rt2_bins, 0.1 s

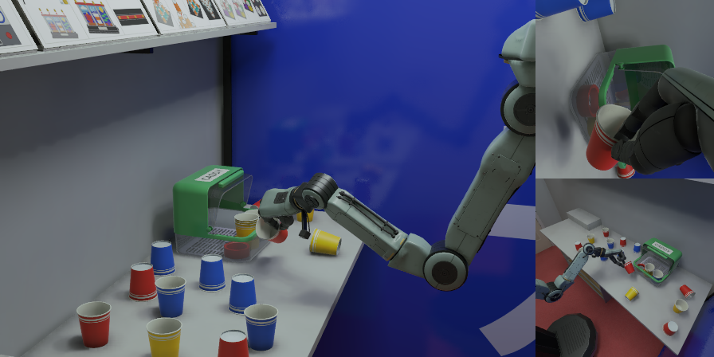R 698 -31 132, 24 -68 -69, 97 19 16, 0, tips 19 49 148, 23 64 150, 8 52 80, -13 49 71. Base. Camera -158 1530 742, 48 -84 -26, -87 -50 1

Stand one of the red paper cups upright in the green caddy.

0 137 128 138 150 121 114 255 128 128 128 128 128 128 128 128 128 128 128 127 128 128 128
